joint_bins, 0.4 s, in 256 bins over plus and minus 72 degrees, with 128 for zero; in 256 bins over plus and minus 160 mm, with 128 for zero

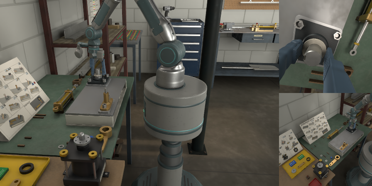R joints 19 27 116 4 33 66, 503 -153 952, 8 2 -100, 100 2 8, 54. Torso joints 207. Base. Camera 69 1198 1441, 10 -91 -41, -99 -11 0

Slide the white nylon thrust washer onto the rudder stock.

128 128 128 128 128 128 196 128 128 128 128
